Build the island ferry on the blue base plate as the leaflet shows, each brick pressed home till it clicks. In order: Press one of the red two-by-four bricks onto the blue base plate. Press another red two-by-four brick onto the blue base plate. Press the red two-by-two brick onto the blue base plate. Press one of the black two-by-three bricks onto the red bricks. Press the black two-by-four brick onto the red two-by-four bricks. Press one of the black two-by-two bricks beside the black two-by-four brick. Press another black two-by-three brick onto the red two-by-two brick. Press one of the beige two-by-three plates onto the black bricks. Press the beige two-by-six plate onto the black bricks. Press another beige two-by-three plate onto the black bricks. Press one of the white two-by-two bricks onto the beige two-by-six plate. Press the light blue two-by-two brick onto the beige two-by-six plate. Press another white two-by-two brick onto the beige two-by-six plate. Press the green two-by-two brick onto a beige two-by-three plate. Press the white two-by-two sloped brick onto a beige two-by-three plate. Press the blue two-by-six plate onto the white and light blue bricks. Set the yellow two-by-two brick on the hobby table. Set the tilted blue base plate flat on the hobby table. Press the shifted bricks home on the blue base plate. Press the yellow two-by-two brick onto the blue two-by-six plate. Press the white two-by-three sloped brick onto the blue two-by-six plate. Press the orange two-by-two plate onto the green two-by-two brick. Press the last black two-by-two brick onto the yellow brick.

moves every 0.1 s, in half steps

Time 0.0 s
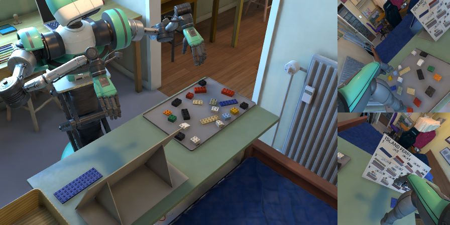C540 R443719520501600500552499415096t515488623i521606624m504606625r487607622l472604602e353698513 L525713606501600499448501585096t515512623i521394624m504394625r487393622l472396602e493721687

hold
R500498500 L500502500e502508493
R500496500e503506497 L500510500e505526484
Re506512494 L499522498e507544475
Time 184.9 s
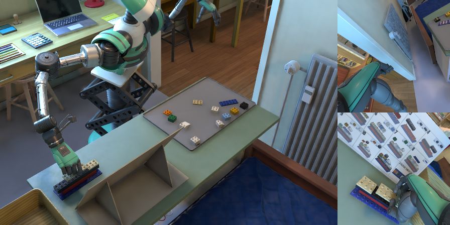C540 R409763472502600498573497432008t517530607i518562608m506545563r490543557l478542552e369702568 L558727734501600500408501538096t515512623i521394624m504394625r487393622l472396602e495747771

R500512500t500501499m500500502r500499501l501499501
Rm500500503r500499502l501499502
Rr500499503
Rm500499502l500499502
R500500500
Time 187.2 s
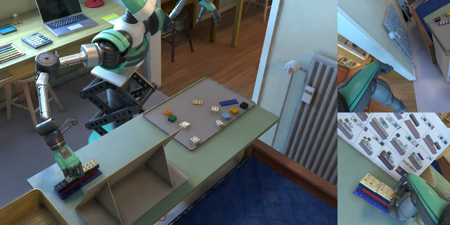C540 R409768474503600497572496431008t517531605i518563607m506544564r490543557l478541552e368704568 L558728735501600500408501538096t515512623i521394624m504394625r487393622l472396602e495747771

R499538504502498501500
R499542504502498501500
R499546504502498501500
R499550504
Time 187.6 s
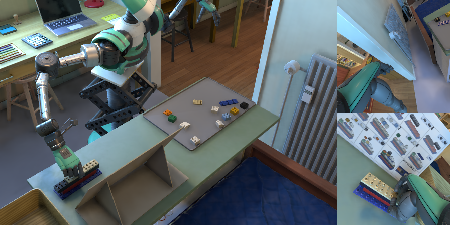C540 R409769474504600496572494431008t517532604i518565606m506545564r490543556l478542551e368705569 L558728735501600500408501538096t515512623i521394624m504394625r487393622l472396602e495747771

R500506494500500500500
R501506496502498501500 L500496492
hold
Rm500500499
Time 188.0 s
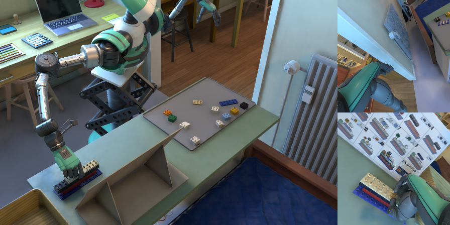C540 R409769474504600496572494431008t517531605i518563607m506545564r490543556l478542551e368705569 L558728734501600500408501538096t515512623i521394624m504394625r487393622l472396602e495747771

hold
R500510500
R500510500502500501500i501494498
R501506502t500501499i500497499
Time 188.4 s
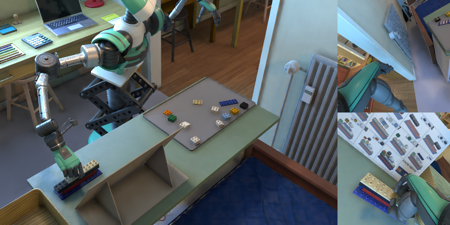C540 R409769474504600497572495431008t517531606i518563607m506545563r490543556l478542551e368705569 L558728734501600500408501538096t515512623i521394624m504394625r487393622l472396602e495747771

R501500502t500499500i500500501
R501498502i500501500 L499500498
Rt500498500i500502500
R500496500t500497500i500503500
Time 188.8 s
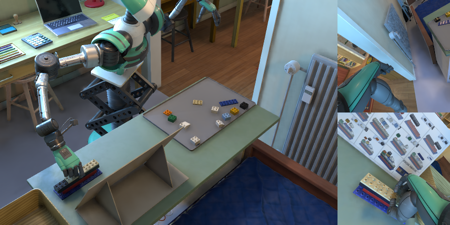C540 R409768474504600497572496431010t517530606i518564608m506545563r490543556l478542551e368704569 L558728734501600500408501538096t515512623i521394624m504394625r487393622l472396602e495747771

Rt500499500i500501500m500500502r500499501l500499501
R500484500t500497500i500503500m500499506r500500503l500500503
R500470500t500498501i499502500r500498506l500499504
R515458516m500500506r500499504l501497504
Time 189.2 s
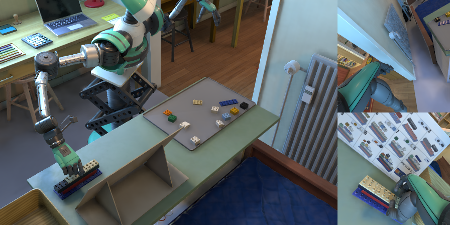C540 R410764474504600497572496431014t517527606i517567608m506544568r490542561l478541554e368703569 L558728734501600500408501538096t515512623i521394624m504394625r487393622l472396602e495747771

R537456539500498500500m500500506l501498505
R557464558500492500500m500500505r500500502l501499503
R570480571500484500500l500500502
R575492575500474500500r500500502l500500502
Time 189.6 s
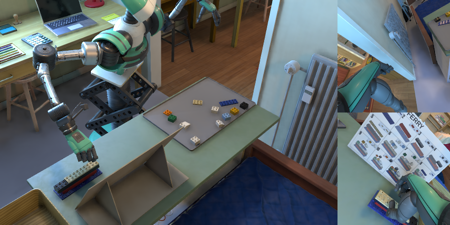C540 R423758488503600497578496437014t517526606i517567608m506544574r490541563l479539558e365697575 L558728734501600500407501538096t515512623i521394624m504394625r487393622l472396602e495747771

R573500574502466499500m500500501r500500502
R567502567502462499500
R564504564502462499500
R561504563502462499500r500499501
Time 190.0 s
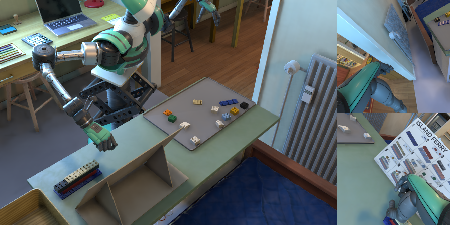C540 R437758502503600498592496461014t517526606i517567608m506543574r490541565l479539560e364698577 L558728734501600500408501538096t515512623i521394624m504394625r487393622l472396602e495747771

R561502563502462499500
R563502562502462499500r500499501
R562502560502462499500
R560504561500462500500
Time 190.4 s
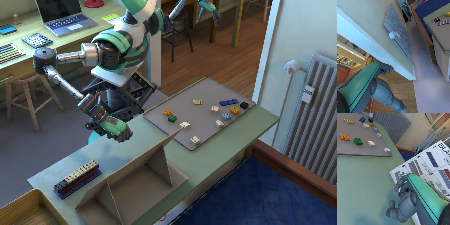C540 R450759515503600500599497488014t517526607i517567608m506543574r490540566l479539560e365700574 L558728734501600500408501538096t515512623i521394624m504394625r487393622l472396602e495747771

R560504561500462500500
R561502563502462499500
R561502563502460499500
R561502563500460500500
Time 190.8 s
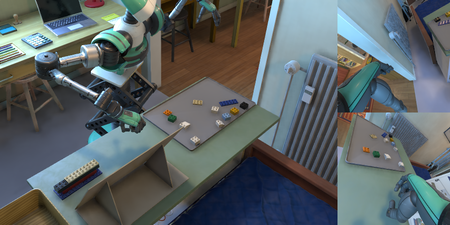C540 R464759529503600500598497518014t517526607i517567608m506543574r490540566l479539560e369702568 L558728734501600500408501538096t515512623i521394624m504394625r487393622l472396602e495747771

R560502561500462500500
R560502561502462499500
R560502561502462499500
R561502563500462500500
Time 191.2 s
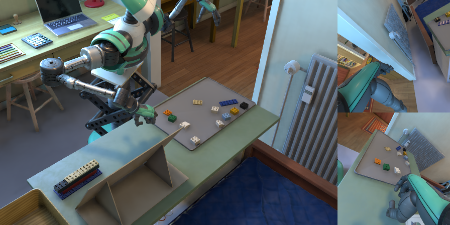C540 R477760543502600501589497545014t517526607i517567608m506543574r490540566l479539560e377704558 L558728734501600500408501538096t515512623i521394624m504394625r487393622l472396602e495747771

R563504562500462500500
R561504563500462500500
R560502561500464500500
R560502561502464499500
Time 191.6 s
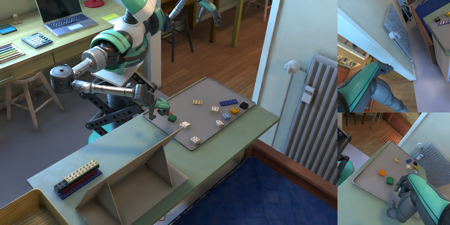C540 R490761556501600502573498568014t517526607i517567608m506543574r490540566l479539560e390707548 L558728734501600500408501538096t515512623i521394624m504394625r487393622l472396602e495747771

R561502563502462499500
R561502563499462498500
R560502561499462498500
R561502563500462500500
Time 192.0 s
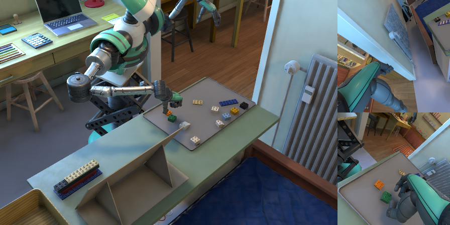C540 R504761569501600502550498586014t517526607i517567608m506543574r490540566l479539560e408711539 L558728734501600500408501538096t515512623i521394624m504394625r487393622l472396602e495747771

R563502562500462500500
R564504564500462500500e610514489
R567504567500462500500e610512498
R570502573499468498500
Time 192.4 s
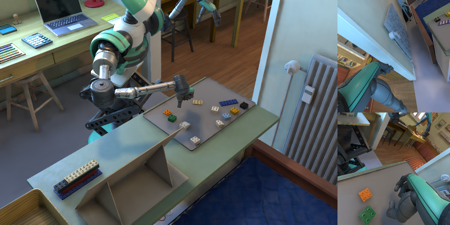C540 R518762584500600502524498597014t517526607i517567608m506543574r490540566l479539560e432715537 L558728734501600500408501538096t515512623i521394624m504394625r487393622l472396602e495747771

R574504578499474498500
R573504574499484498500
R569506569502492499500
R558508560
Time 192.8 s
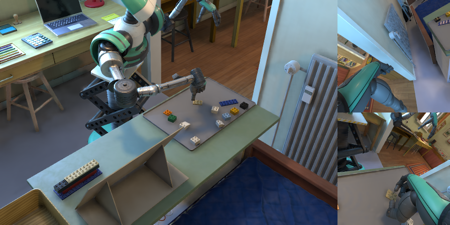C540 R533763599499600502513498599014t517526607i517567608m506543574r490540566l479539560e455718542 L558728734501600500408501538096t515512623i521394624m504394625r487393622l472396602e495747771

R546510549499500498500e554502525
R528514531e532500515
R512518513e512504507
R503516503
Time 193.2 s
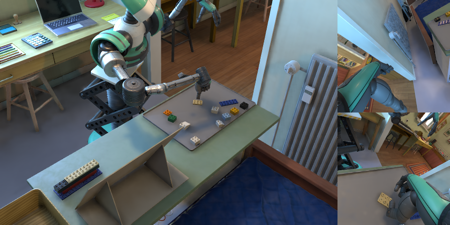C540 R539767605500600502514498599014t517526607i517567608m506543574r490540566l479539560e463719546 L558728734501600500408501538096t515512623i521394624m504394625r487393622l472396602e494747771

hold
hold
hold
hold
R500516500
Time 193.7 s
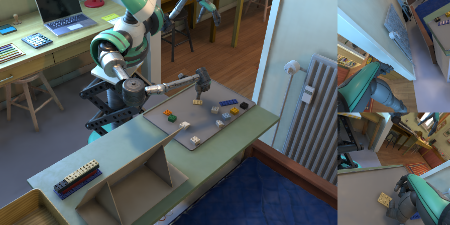C540 R539767605501600502514498599014t517526607i517567608m506543574r490540566l479539560e463720546 L558728734501600500408501538096t515512623i521394624m504394625r487393622l472396602e495747771

R499532498
R499542498498500501500
R499542498
R500534500
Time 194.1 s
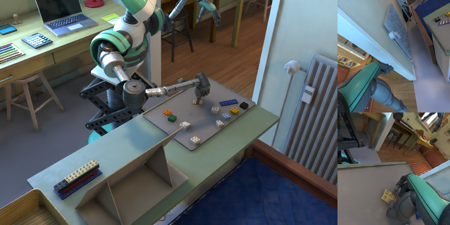C540 R539775605500600501514499599014t517526607i517567608m506543574r490540566l479539560e463723546 L558728734501600500408501538096t515512623i521394624m504394625r487393622l472396602e495747771

R500522500
R500512500
hold
hold
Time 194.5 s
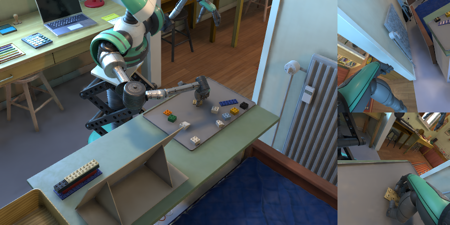C540 R539778605500600501514499599014t517526607i517567608m506543574r490540566l479539560e463724547 L558728734501600500408501538096t515512623i521394624m504394625r487393622l472396602e495747771

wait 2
R500498500500498500500
R500496500t500503500i500497500
Rt500505500i500495500
hold
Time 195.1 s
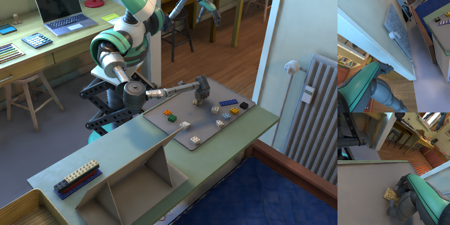C540 R539778605500600501513499599010t517529607i517565608m506543574r490540566l479539560e463724547 L558728734501600500408501538096t515512623i521394624m504394625r487393622l472396602e495747771

R498500501i500495500
Rt500500499i500498499
Rt501502498i501496498m500500497r500500498l500500498
Rt501504497i501496497r500500497l501500497
R500500500t501506498i501495498m500500497
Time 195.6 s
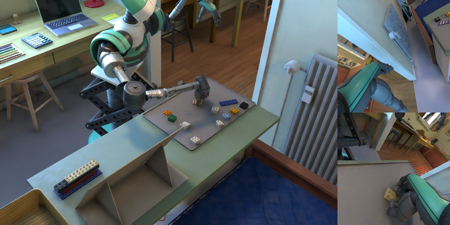C540 R539778605500600501513499599010t518529606i518564608m506544572r490540564l479539558e463724547 L558728734501600500408501538096t515512623i521394624m504394625r487393622l472396602e495747771

Rt500505498m500500497r500500497l501501497
Ri501494498m500500497r500500497
Rm500500497l500500498
R500498500m500500497r500500497l500500498
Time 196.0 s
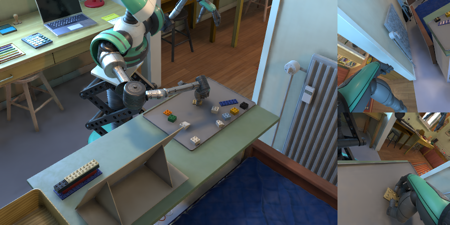C540 R539778605500600501513499599010t518529607i518564608m506544569r490540561l479540555e463724547 L558728734501600500408501538096t515512623i521394624m504394625r487393622l472396602e495747771

R500482500
R497464497m500500497r500501497l500501498e499480496
R482450482e483472486
R466444464m500500497l500501498
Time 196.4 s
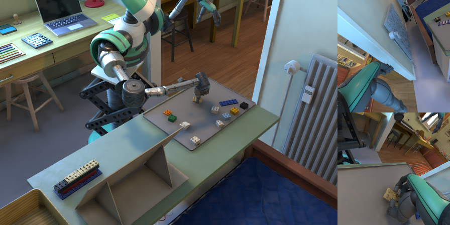C540 R537771603500600501513499599010t518529607i518564608m506544565r491541558l479541553e461721545 L558728734501600500407501538096t515512623i521394624m504394625r487393622l472396602e494747771

R445456444500506500500m500501498r499501499
R430470429501514502500
R424484423501522502500
R424490423501528502500m500501499r500501499l500501499
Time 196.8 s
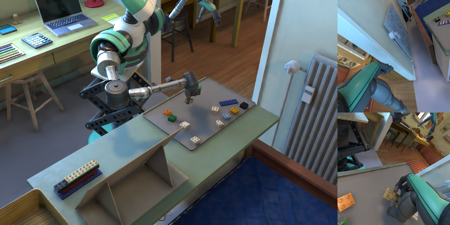C540 R524764589500600501522499597011t518529607i518564608m506545563r490542557l478541552e443718538 L558728734501600500408501538096t515512623i521394624m504394625r487393622l472396602e494747771

R427494426501534502500
R430496429501536502500
R433496431500538500500
R433496433500538500500
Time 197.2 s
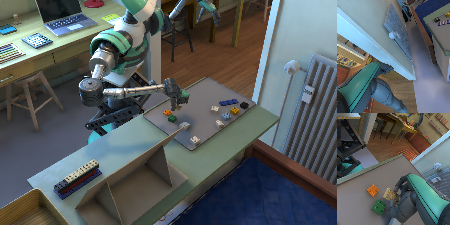C540 R508763574501600501547498588011t518529607i518564608m506545562r490542556l478542551e417714537 L558728734501600500408501538096t515512623i521394624m504394625r487393622l472396602e494747771

R431496433501538502500
R433496431501536502500
R433496431500536500500e411478538
R433496433498538501500e413486543
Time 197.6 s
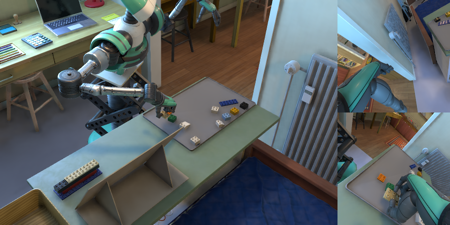C540 R494763559501600501570498571011t518529607i518564608m506545562r490542556l478542551e396708544 L558728734501600500408501538096t515512623i521394624m504394625r487393622l472396602e495747771

R433494433501538502500e424484546
R433494431501536502500e429482549
R433498431501536502500e439486548
R435494432500538500500e444488549
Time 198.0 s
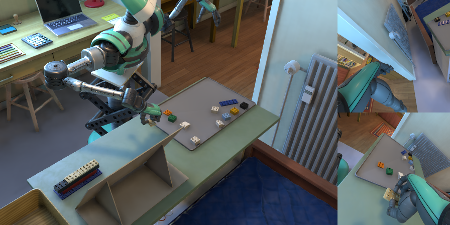C540 R479762544501600502587498549011t518529607i518564608m506545562r490542556l478542551e381705555 L558728734501600500408501538096t515512623i521394624m504394625r487393622l472396602e495747771

R433496433500538500500
R431496431498538501500
R433496431498536501500
R433496431500536500500
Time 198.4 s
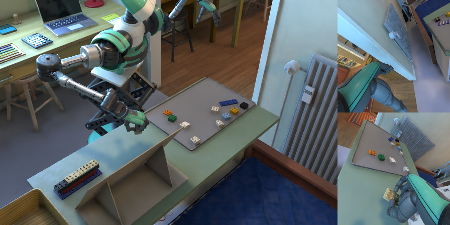C540 R464761529502600501597498523011t518529607i518564608m506545562r490542556l478542551e371702565 L558728734501600500408501538096t515512623i521394624m504394625r487393622l472396602e494747771

R433496431500538500500
R433496431500538500500
R433496433499538502500
R433496433499538502500
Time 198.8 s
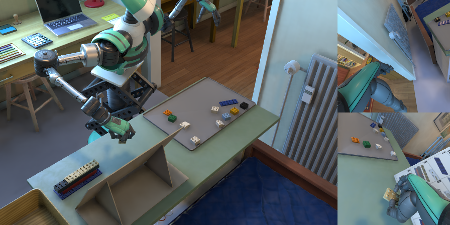C540 R450760514503600501600498494011t518529607i518564608m506545562r490542556l478542551e367701571 L558728734501600500408501538096t515512623i521394624m504394625r487393622l472396602e494747771

R433496433500536500500
R433496433500538500500
R433496431498538501500
R433496431498538501500
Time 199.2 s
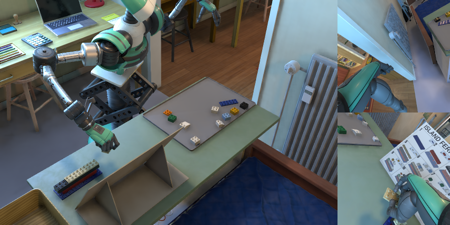C540 R435759500503600500594498467011t518529607i518564608m506545562r490542556l478542551e365699574 L558728734501600500408501538096t515512623i521394624m504394625r487393622l472396602e494747771

R433496433498538501500
R433494431498536501500
R430494427498534501500
R427496424498532501500
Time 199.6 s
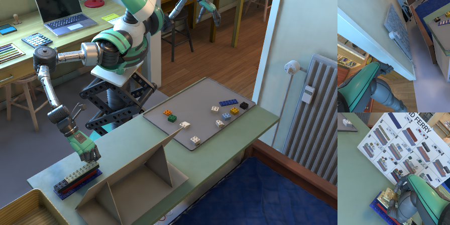C540 R420758484503600499582497443011t518529607i518564608m506545562r490542556l478542551e366699573 L558728734501600500408501538096t515512623i521394624m504394625r487393622l472396602e494747771

R424498423500526500500
R424498423500518500500
R430502427
R438508433
